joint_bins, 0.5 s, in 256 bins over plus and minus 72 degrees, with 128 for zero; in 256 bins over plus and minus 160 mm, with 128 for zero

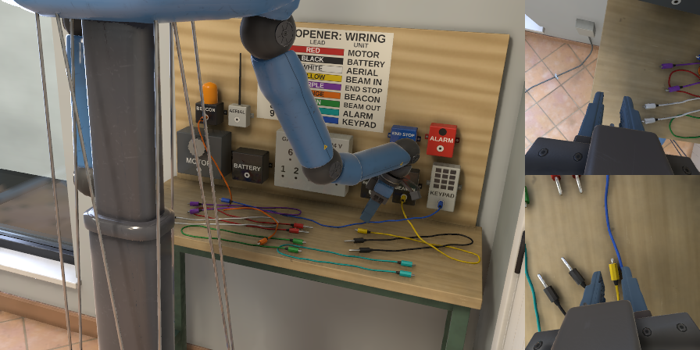R joints 32 24 70 19 -106 -122, 497 -393 60, -2 39 -92, 100 5 0, 27. L joints 26 -16 140 10 -103 -21, 366 312 185, 39 0 -92, 0 -100 0, 26. Torso joints 778. Base. Camera -986 -597 699, 89 32 -34, 35 -94 3

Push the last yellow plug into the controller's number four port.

128 128 125 128 131 127 59 128 128 128 128 128 128 70 128 128 128 128
